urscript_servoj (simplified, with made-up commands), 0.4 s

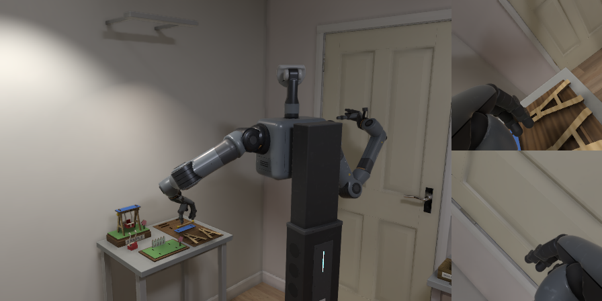R joints -17 12 91 127 -82 65 -139, 243 -532 601, 94 35 3, 34 -92 20, 96, tips 17 -13 122, 29 106 123, 6 107 125, -18 107 121. L joints -6 68 -17 109 95 -52 -65, 431 330 112, 6 -1 -100, -32 95 -3, 45, tips 16 -16 123, 26 -78 125, 6 -78 124, -13 -40 67. Torso joints 756. Base. Camera -1169 1048 776, 85 -50 -18, -51 -86 0
right: servoj([-0.2941, 0.2073, 1.5823, 2.2242, -1.4275, 1.1297, -2.4318])
right: rq_move(0)
right: set_thumb([0.017, -0.013, 0.122])
right: set_index([0.029, 0.106, 0.123])
right: set_middle([0.006, 0.107, 0.125])
right: set_ring([-0.018, 0.107, 0.121])
left: servoj([-0.1042, 1.1878, -0.3039, 1.8992, 1.6541, -0.9074, -1.1308])
left: rq_move(134)
left: set_thumb([0.016, -0.016, 0.123])
left: set_index([0.026, -0.078, 0.125])
left: set_middle([0.006, -0.078, 0.124])
left: set_ring([-0.013, -0.040, 0.067])
set_torso([0.756])
set_base([0.000, 0.000, 0.0000])

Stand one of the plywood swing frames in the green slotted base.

right: servoj([-0.2941, 0.2059, 1.5848, 2.2242, -1.4245, 1.1306, -2.4328])
left: servoj([0.1197, 1.0310, -0.4734, 1.6355, 1.6473, -1.0709, -1.1552])
left: rq_move(133)
left: set_ring([-0.013, -0.040, 0.066])
set_base([0.000, 0.000, -0.0002])
